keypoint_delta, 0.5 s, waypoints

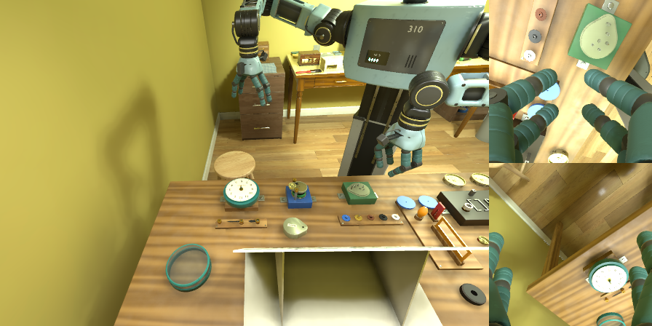R 2 326 760, 0 100 0, 77 0 -64, 112, tips 19 -66 131, 19 66 131, -19 66 131, -19 -66 131. L 386 436 479, 0 100 0, -34 0 94, 22, tips 19 19 131, 19 -19 131, -19 -19 131, -19 19 131. Base. Camera 1444, -4 64 77, 100 6 0

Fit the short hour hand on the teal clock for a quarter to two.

R502499500500500500500501500 L502500500498500504501500495t500500500i500499500m500499500r500501500 B541478471
